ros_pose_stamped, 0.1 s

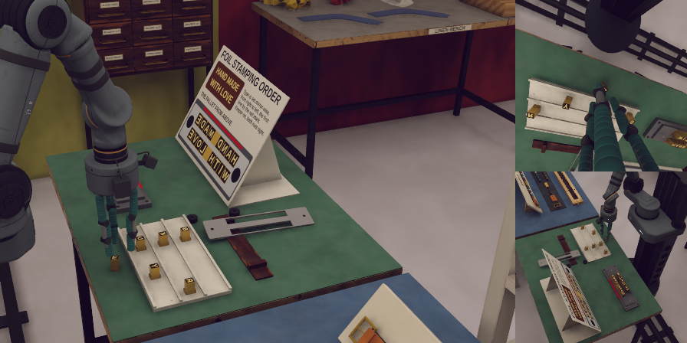R 315 -37 53, 0 0 -100, -89 46 0, 36. Base. Camera 80 -1230 853, 37 81 -47, 91 -40 2
pose: {position: {x: 0.3150, y: -0.0366, z: 0.0530}, orientation: {x: 0.522, y: -0.853, z: 0.001, w: 0.002}}
gripper: {position: 0.0357}
base: {forward: 0.0000, left: 0.0000, turn_left: 0.000}

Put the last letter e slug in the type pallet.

pose: {position: {x: 0.3150, y: -0.0367, z: 0.0420}, orientation: {x: 0.520, y: -0.854, z: 0.001, w: 0.003}}
base: {forward: 0.0000, left: 0.0002, turn_left: 0.000}
